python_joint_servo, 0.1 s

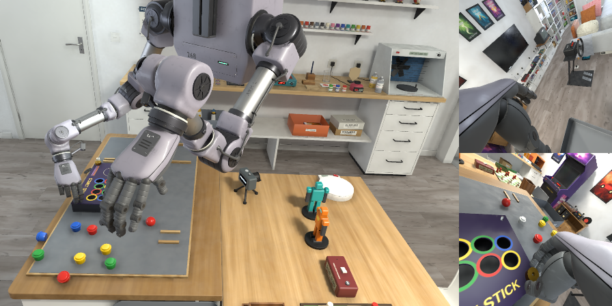R joints -2 28 81 66 -73 -84, 368 -364 952, 0 0 -100, 34 94 0, 24, tips 15 27 124, 22 67 125, 5 65 126, -11 40 66, -27 38 59. L joints 40 -3 105 -3 -108 -1, 589 256 1362, 0 0 -100, -100 0 0, 96, tips 15 12 123, 26 -105 124, 5 -106 125, -16 -106 122, -40 -102 103. Torso joints 747. Base. Camera 882 625 1723, -73 -48 -48, -58 81 7
right.servo_j([-0.037, 0.484, 1.416, 1.149, -1.267, -1.458])
right.gripper.move(0.024)
right.move_thumb(0.015, 0.027, 0.124)
right.move_index(0.022, 0.067, 0.125)
right.move_middle(0.005, 0.065, 0.126)
right.move_ring(-0.011, 0.040, 0.066)
right.move_little(-0.027, 0.038, 0.059)
left.servo_j([0.691, -0.051, 1.834, -0.053, -1.879, -0.014])
left.gripper.move(0.096)
left.move_thumb(0.015, 0.012, 0.123)
left.move_index(0.026, -0.105, 0.124)
left.move_middle(0.005, -0.106, 0.125)
left.move_ring(-0.016, -0.106, 0.122)
left.move_little(-0.040, -0.102, 0.103)
torso.move(0.747)
base.move(0.000, 0.000, 0.000)

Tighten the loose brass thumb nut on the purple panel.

right.servo_j([-0.037, 0.485, 1.415, 1.149, -1.262, -1.452])
right.gripper.move(0.016)
right.move_thumb(0.015, 0.031, 0.124)
right.move_index(0.022, 0.063, 0.125)
right.move_middle(0.005, 0.060, 0.125)
